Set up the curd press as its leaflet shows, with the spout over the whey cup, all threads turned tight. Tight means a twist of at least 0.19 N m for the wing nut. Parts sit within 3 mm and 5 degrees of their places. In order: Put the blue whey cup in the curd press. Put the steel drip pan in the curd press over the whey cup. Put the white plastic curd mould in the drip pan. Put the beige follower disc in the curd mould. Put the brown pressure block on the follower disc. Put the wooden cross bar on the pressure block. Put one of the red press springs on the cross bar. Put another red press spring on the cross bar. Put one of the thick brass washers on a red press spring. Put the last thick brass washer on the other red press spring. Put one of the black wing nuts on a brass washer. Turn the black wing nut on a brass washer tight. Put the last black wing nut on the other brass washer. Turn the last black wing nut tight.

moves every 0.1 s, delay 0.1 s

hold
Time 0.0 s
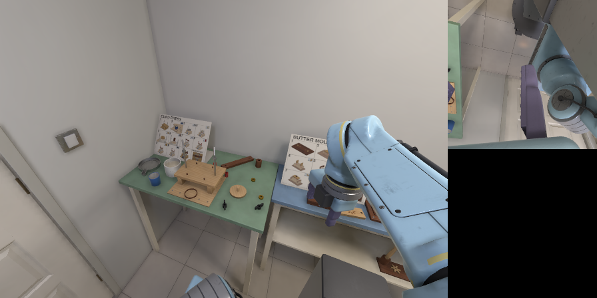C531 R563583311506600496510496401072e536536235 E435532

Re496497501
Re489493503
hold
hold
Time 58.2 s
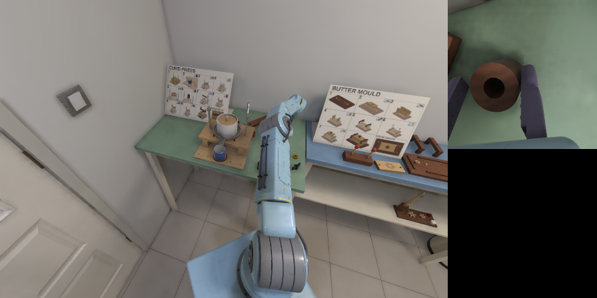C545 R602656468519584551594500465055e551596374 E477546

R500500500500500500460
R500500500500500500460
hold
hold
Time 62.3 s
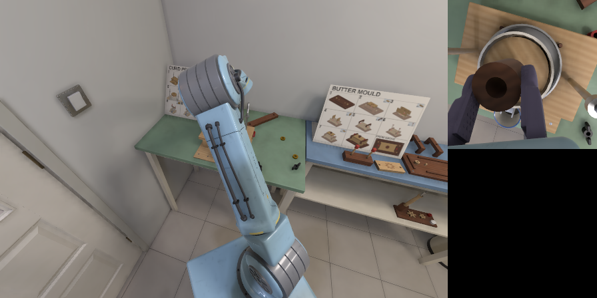C545 R512610428491584553599500517038e497534328 E477546

R500507501
R500508501
R500506500
hold
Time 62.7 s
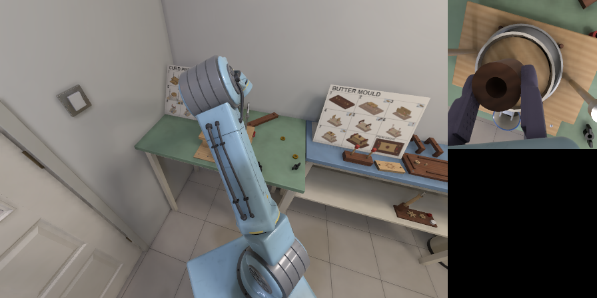C545 R511612428491584553599500517038e497535329 E477546

hold
hold
R500508500
R500514500
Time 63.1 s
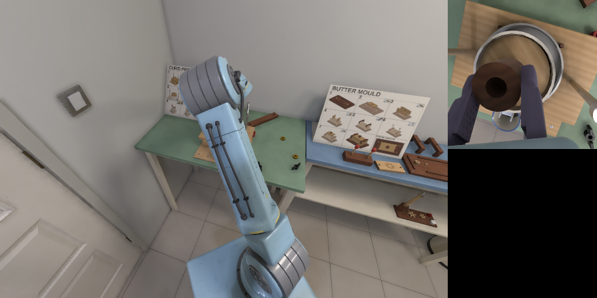C545 R511613428491584554599500517038e497535329 E477546

R500514500
R501509500
hold
R500501500
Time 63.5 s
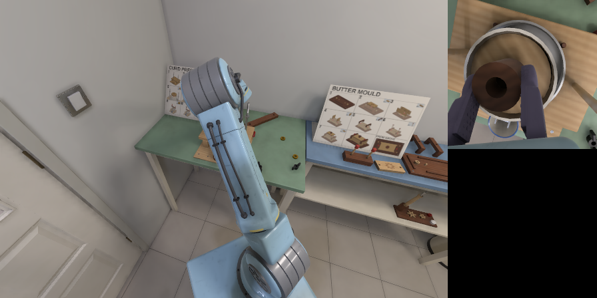C545 R512618428491584554599500517038e497536332 E477546

hold
hold
R500501500500500500514
hold
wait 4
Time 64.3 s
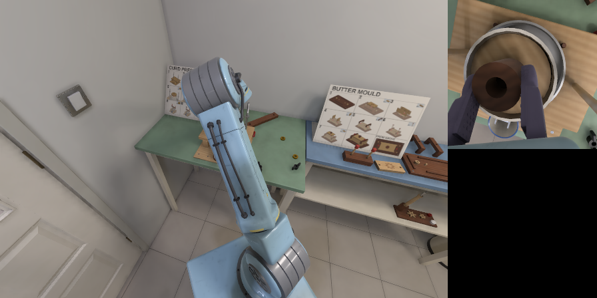C545 R512618428491584554599500517042e497536332 E477546

hold
R500500500
R501496500
R503489501
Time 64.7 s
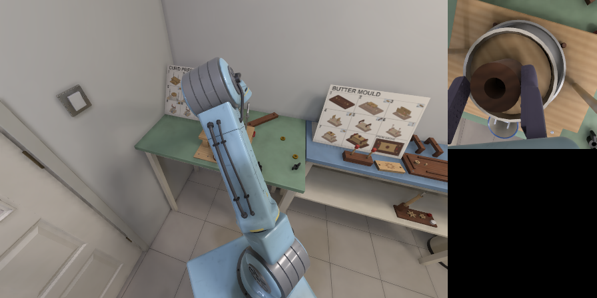C545 R512618428491584554599500517052e497536332 E477546

R504479501
R502469500
R509464505
R524465514
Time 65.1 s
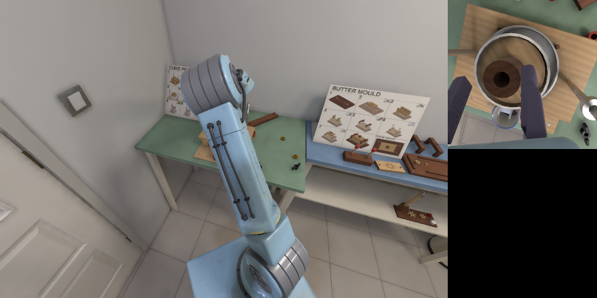C545 R513608429491584554599500517052e498534329 E477546

R538474522499500499500
R546485524498501499500
R546501524
R545516523
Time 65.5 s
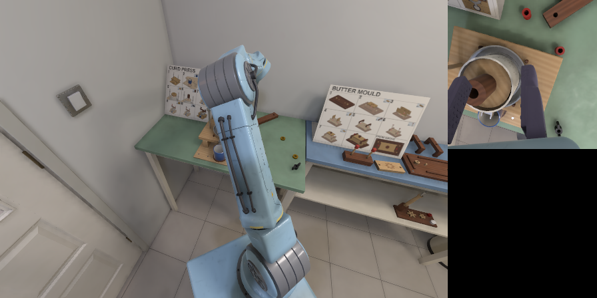C545 R532599439492585552599499516052e508537338 E477546

R540527522499501501500
R535533524
R531537527500501500500
R527539528500501500500
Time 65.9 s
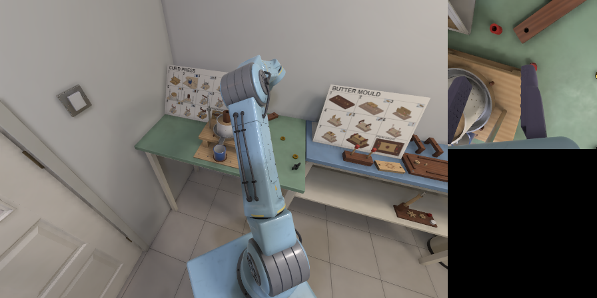C545 R548613450492586551599500514052e518548352 E477546

R524541529499501500500
R522541529
R520541530
R520541530500501499500
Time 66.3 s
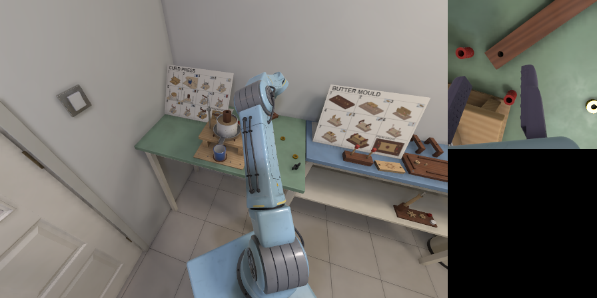C545 R558628461493586550599500513052e525561363 E477546

R518540529
R516537528
R514532525500500500500
R508520515
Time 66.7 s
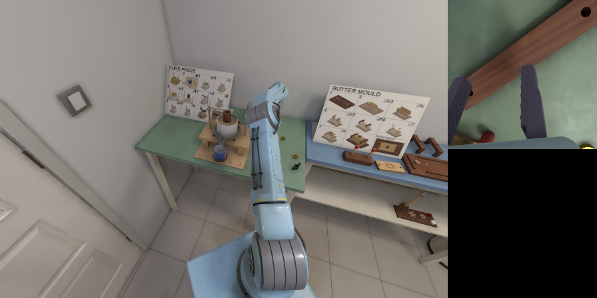C545 R566647474494587549599500512052e540589374 E477546

hold
hold
hold
R497505499500500500460
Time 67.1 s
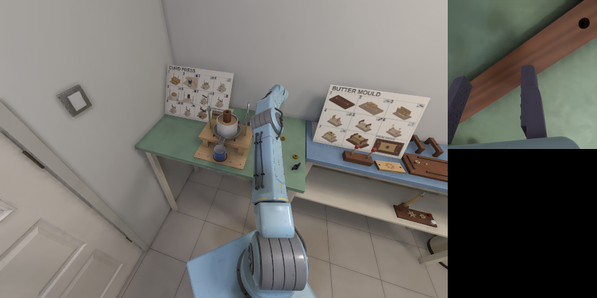C545 R567649475494587549599500512052e542592374 E477546

R493508497500500500460
R491509496500500500460
R492509496500500500462
R494511497
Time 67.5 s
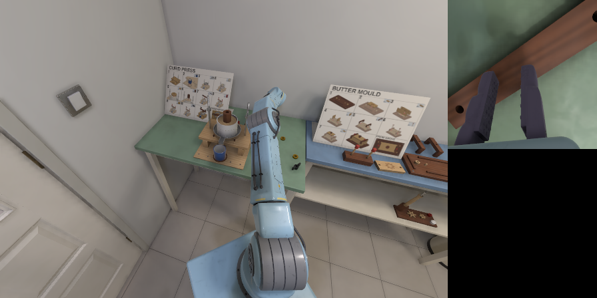C545 R564652474494587549599500512009e537590375 E477546

R495514498
R497514498
R500510499
R505506497
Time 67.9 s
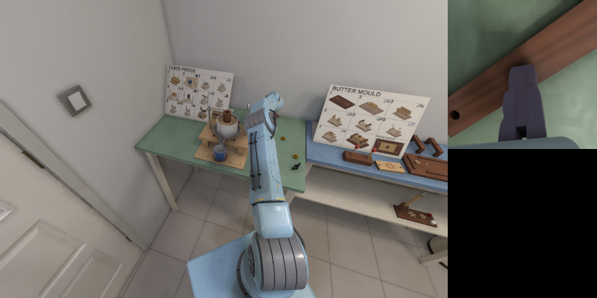C545 R562657473494587549599500513000e536591375 E477546

R511503493
R520503487
R526503483
R528503481
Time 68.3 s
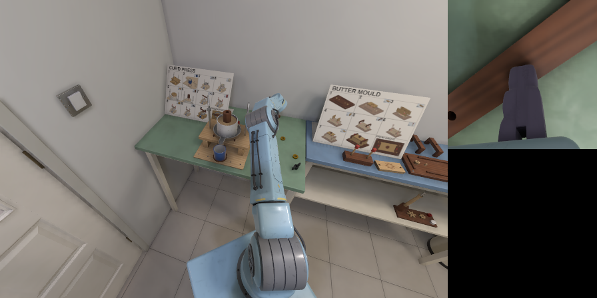C545 R568657470494587550599500513000e537589374 E477546

R528503481
R528503481
R528502482
R522496485
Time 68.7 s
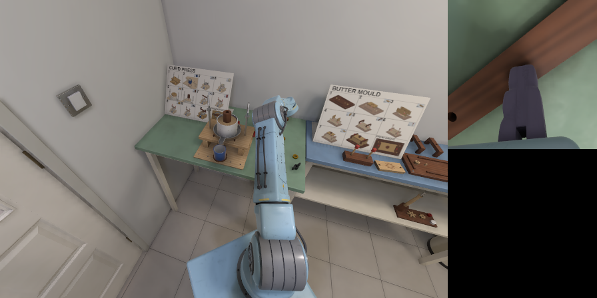C545 R581657461494587550599500513000e543582372 E477546

R516488489
R508476495
R503470498
R500480500
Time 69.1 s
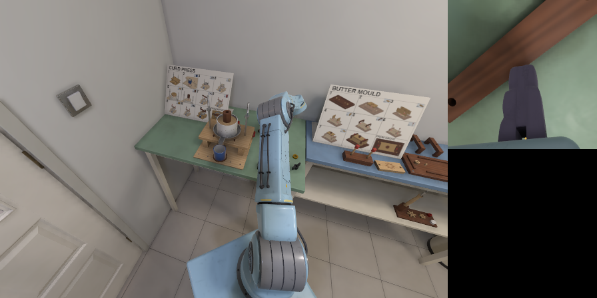C545 R585650458494587549599500513000e545578370 E477546

R500493500
hold
hold
R501501497496512502540
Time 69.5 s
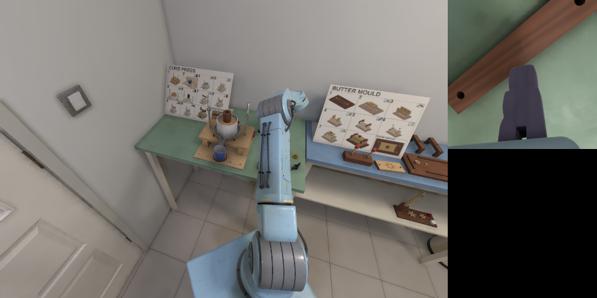C545 R585647458494587549599500513000e545575369 E477546

R503502495492523504540
R502502494491527505540
R504502493492528504540
R504502493493529502538
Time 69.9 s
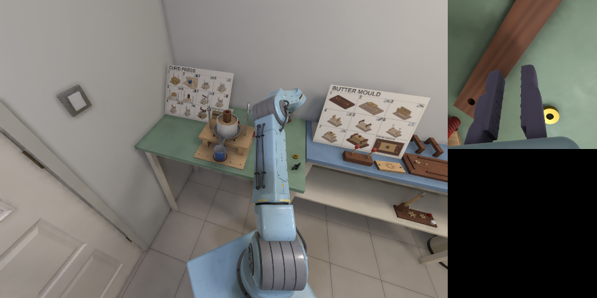C545 R586647455505592538596506474031e539578371 E477546

R503502493494530501500
R503501494495529501500
R504502493496529500500
R504502493497529499500
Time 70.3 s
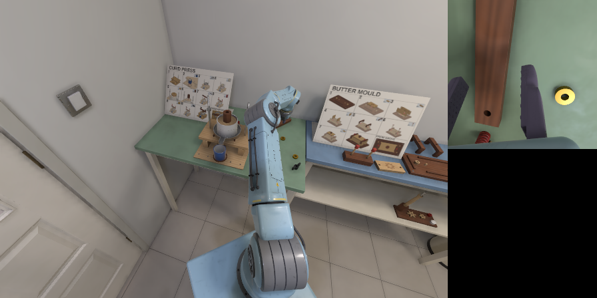C545 R588648452518595525576503435056e534583372 E477546

R503501493497528498500
R502500496498517498500
R500501499
R500500500500501500500
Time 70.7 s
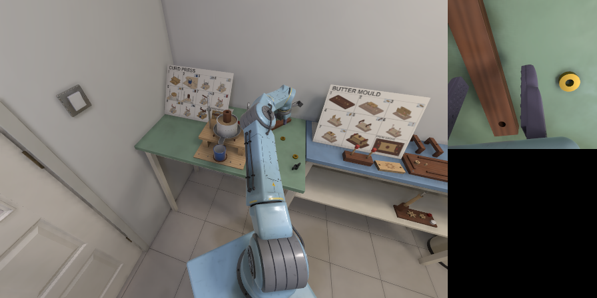C545 R589649450526595517556499417056e533586373 E477546

hold
hold
R493507510
R487515518
R490520515
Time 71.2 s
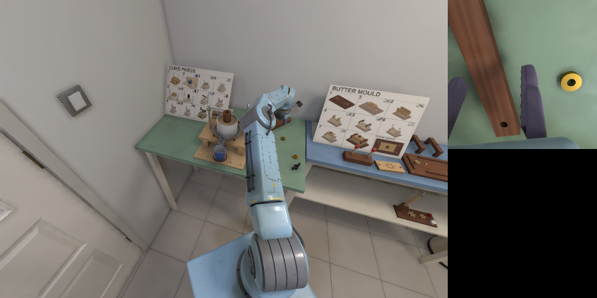C545 R588649452526595517556500417056e533588374 E477546

R496518507
R499517502
R499517501
R498512503
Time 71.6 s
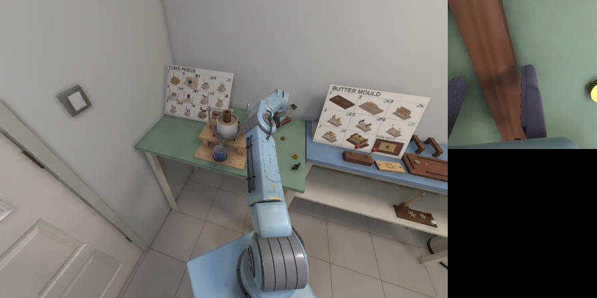C545 R585659456526595517556499417056e535597376 E477546

R496506505
R497503504
hold
hold
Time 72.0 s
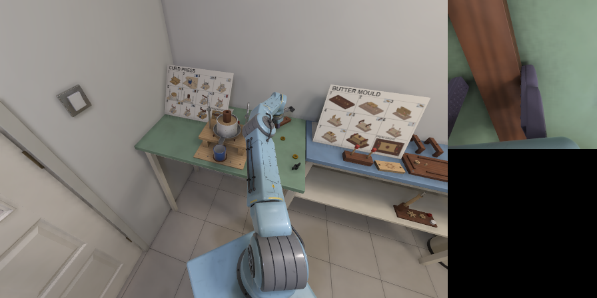C545 R584661457526595517556499417056e536599376 E477546

hold
R500500500500500500460
R500500500500500500460
R500500500500500500460
R500500500500500500460
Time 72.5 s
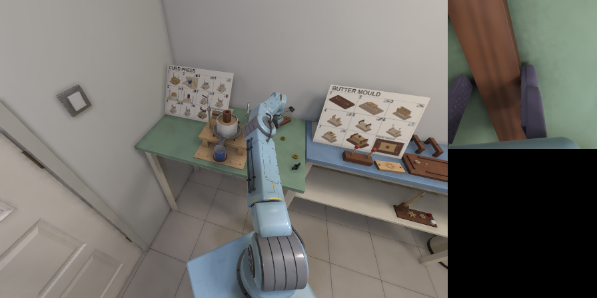C545 R584661457526595517556499417040e536599376 E477546

R500500500500500500490
R500500500500500500490
R500496500500500500490
R500490500
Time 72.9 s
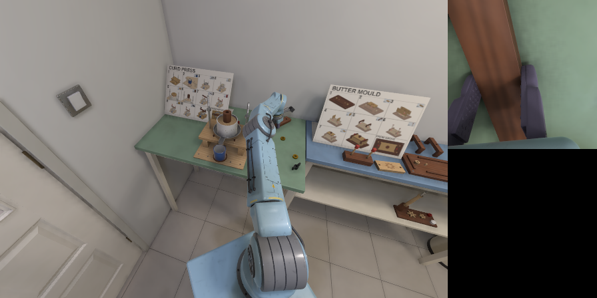C545 R584661457526595517556499417039e536599376 E477546

R500480500
R500471500
R500473500
R500486500
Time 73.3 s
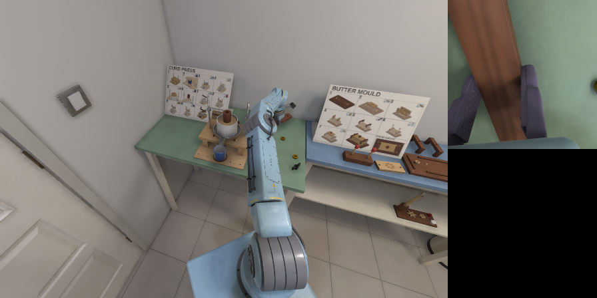C545 R584652457526595517556500417039e536593375 E477546

R500497500
hold
hold
R488482496497487501500
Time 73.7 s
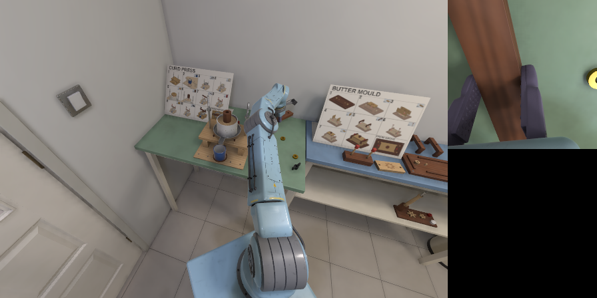C545 R584650457526595517556499417039e537593375 E477546

R476463492494475502500
R471454489493471503500
R472456490493470503500
R473457490494470503500
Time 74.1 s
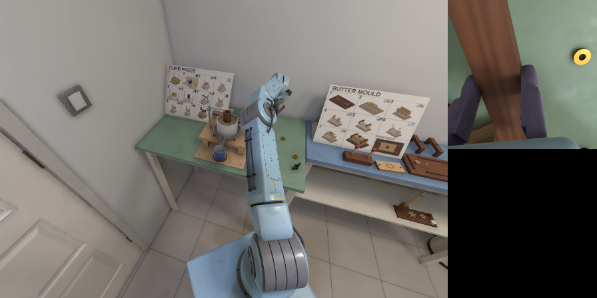C545 R574635454517597517581496442039e532582372 E477546

R472455489495469503500
R472456490495469503500
R471457490496469503500
R470458489497469504500
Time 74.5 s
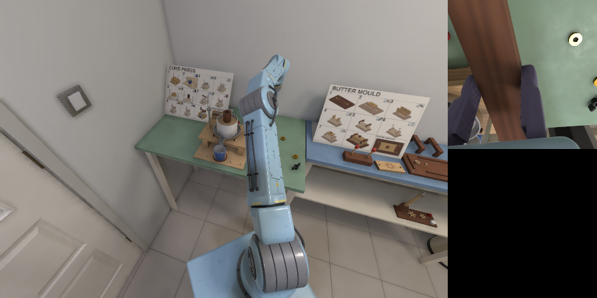C545 R562616450506599515599496486039e530568367 E477546

R469459488498469504500
R467462488500468504500
R464467487501468504500
R462472486501468504500
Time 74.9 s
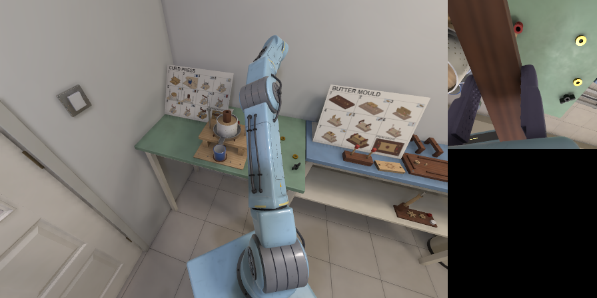C545 R548599445494599513594502533039e529558361 E477546

R459477486502468504500
R456484484503469504500
R452490483504470504500
R451493482505470504500
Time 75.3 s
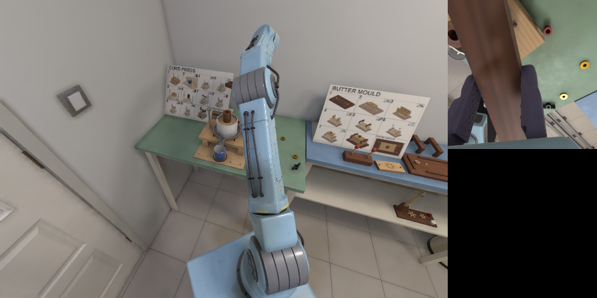C545 R527590437481597511564504577039e521547351 E477546

R451497482505471505500
R461505485504476504500
R473511490503484502500
R487508496502492501500
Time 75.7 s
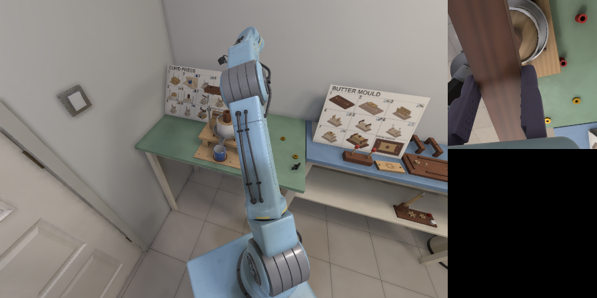C545 R511591431472596509535501594039e515542346 E477546

R496502498
hold
hold
R500504501
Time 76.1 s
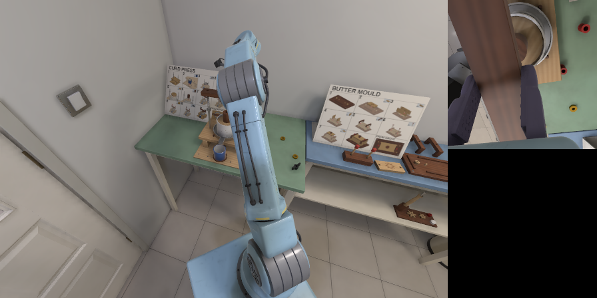C545 R509592430471595509531500595039e513541345 E477546

R501507501500499501500
R500507500
R500505499
R500503500
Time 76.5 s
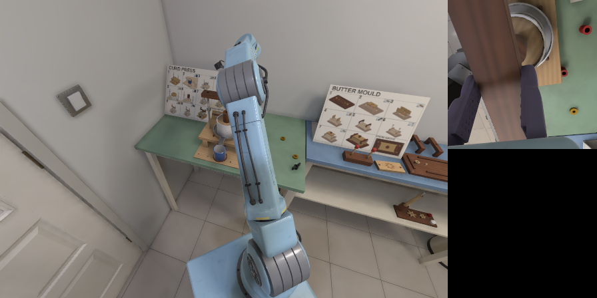C545 R509595431470595509530500595039e513542345 E477546

hold
hold
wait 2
R500509500
R500519500
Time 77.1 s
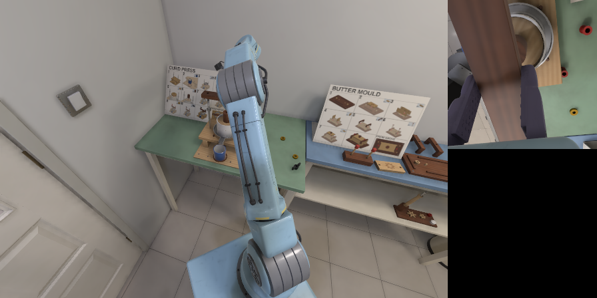C545 R509595431470595509530500595039e513542345 E477546

R500523500
R500521500e499503503
R500517500e500503503
R501513500e499502502
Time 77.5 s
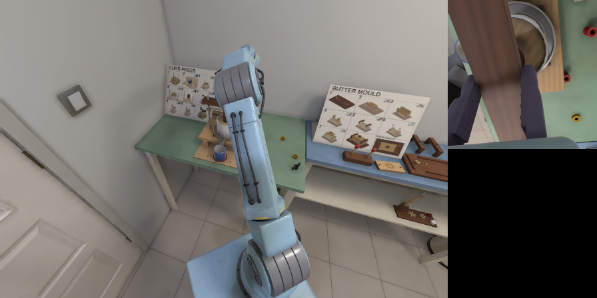C545 R509605431470595509530500595039e512543346 E477546

R500507500e499501501
hold
hold
hold
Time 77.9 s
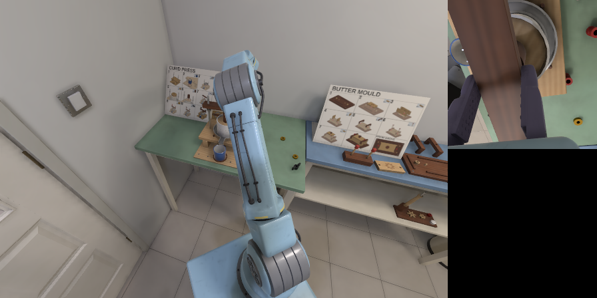C545 R509608431471595509530500595039e511544347 E477546

R500508500
R500514500
R501512500
hold
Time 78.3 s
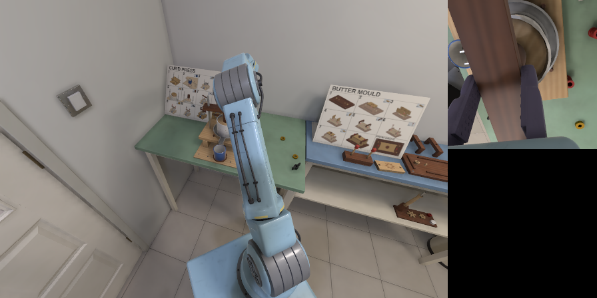C545 R509611431470595509530500595039e511544347 E477546

hold
hold
R500501500499501499513
hold
R500501500500500499500
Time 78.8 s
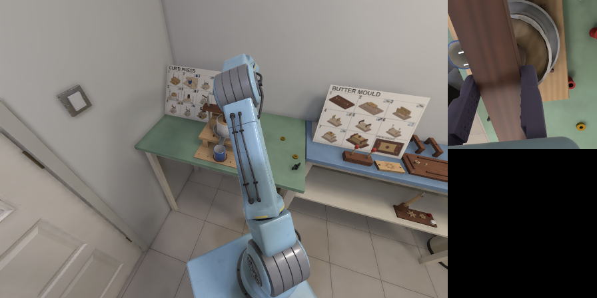C545 R509611431470595509531501595043e511545347 E477546

hold
R500496501
R501491504
R501484504
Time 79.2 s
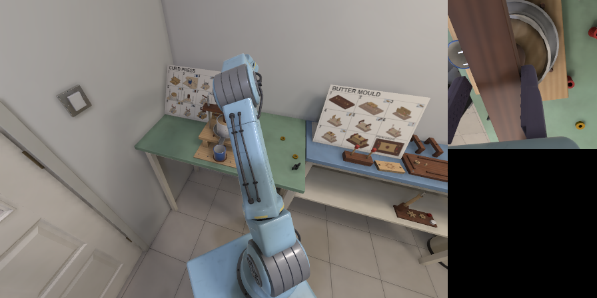C545 R509610431471595509530500595052e511545348 E477546

R501476502
R505474511500500502500
R513481529501502505500
R521494543503503508500
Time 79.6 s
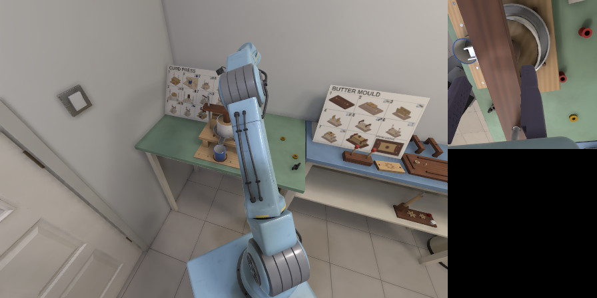C545 R511600435469595509531501595052e514545349 E477546

R522505545504502511500
R521516540504501512500
R519530534505501513500
R516540527506501514500
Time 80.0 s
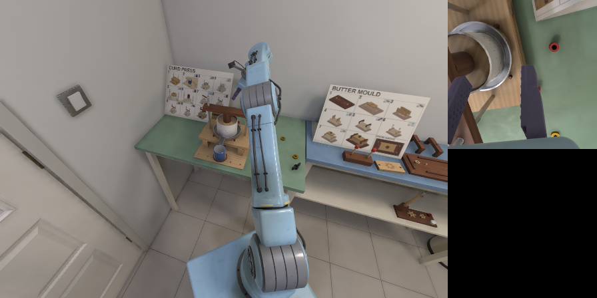C545 R520604453455588515533501594052e529561363 E477546

R513545521506501514500
R511548517506501515500
R510549514506501515500
R510550513506501515500
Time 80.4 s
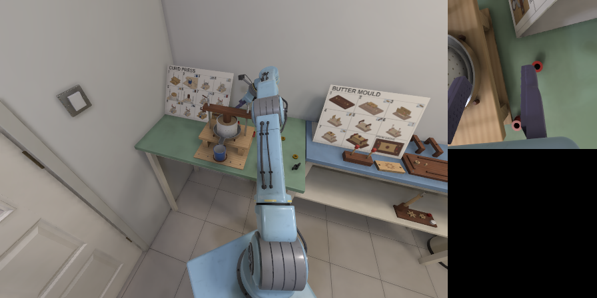C545 R525624461437575523534500594052e539575370 E477546

R509550511506500515500
R507540508505500512500
R503519504
hold
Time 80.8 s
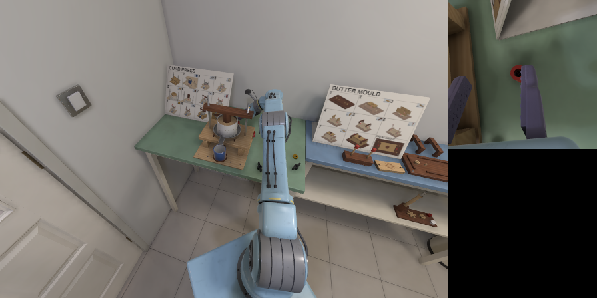C545 R528643465425560528535500594052e548593374 E477546

hold
hold
hold
R493512505500500500486
R487524509
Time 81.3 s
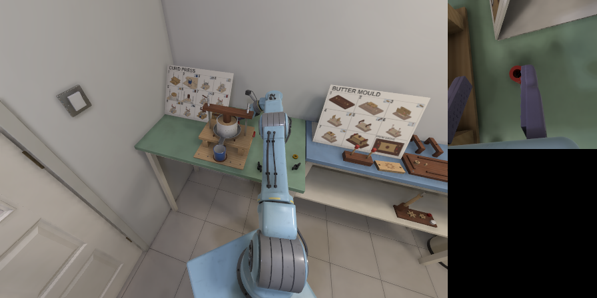C545 R528642466425560528535500594052e548593374 E477546

R488527508
R495521503
R499519500
R500519501
